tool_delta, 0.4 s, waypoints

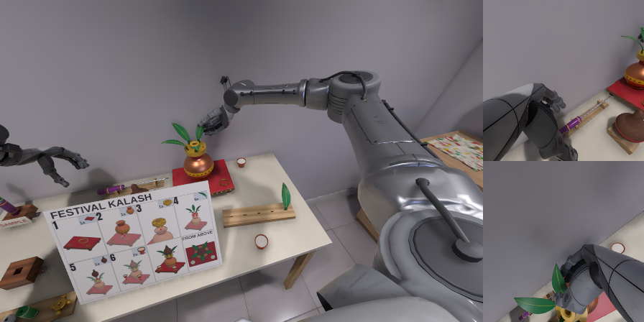R -161 414 673, -89 38 -26, 17 79 59, 28, tips 15 28 134, 25 72 136, 6 73 135, -12 70 131. L -589 473 455, 39 92 -5, 7 -8 -99, 79, tips 11 -3 134, 25 -98 136, 6 -99 135, -12 -99 131. Base. Head -26 42. Camera 1398, 0 67 74, 100 0 0

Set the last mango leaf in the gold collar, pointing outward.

R393510405505462497509t500497500i500506500m500504500r500509500 L501500500500500500499t500500500i500500500m500500500r500500500 B500500500 E501500
